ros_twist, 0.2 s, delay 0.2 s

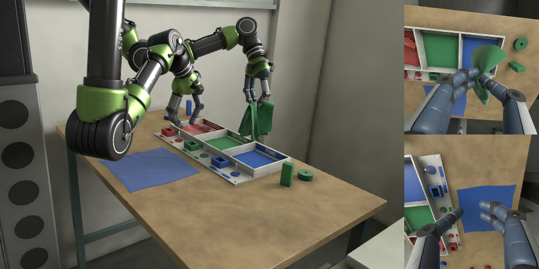R 341 -91 186, -1 1 -100, -100 0 1, 28, tips 0 -23 145, 12 22 146, -12 22 147. L 607 -107 214, 0 0 -100, 0 -100 0, 0, tips 0 18 143, 12 5 144, -12 4 144. Base. Camera -202 -894 513, 56 75 -35, 81 -59 4

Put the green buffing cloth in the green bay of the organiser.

right_twist: {linear: {x: -0.006, y: 0.003, z: 0.002}, angular: {x: 0.00, y: -0.01, z: 0.00}}
right_gripper: {position: 0.029}
right_thumb: {thumb_x: 0.000, thumb_y: 0.000, thumb_z: 0.000}
right_index: {index_x: 0.000, index_y: 0.000, index_z: 0.000}
right_middle: {middle_x: 0.000, middle_y: 0.000, middle_z: 0.000}
left_twist: {linear: {x: -0.007, y: 0.004, z: 0.005}, angular: {x: 0.00, y: -0.01, z: 0.00}}
left_gripper: {position: 0.000}
left_thumb: {thumb_x: 0.000, thumb_y: 0.000, thumb_z: 0.000}
left_index: {index_x: 0.000, index_y: 0.000, index_z: 0.000}
left_middle: {middle_x: 0.000, middle_y: 0.000, middle_z: 0.000}
cmd_vel: {linear: {x: -0.004, y: 0.003}, angular: {z: 0.00}}
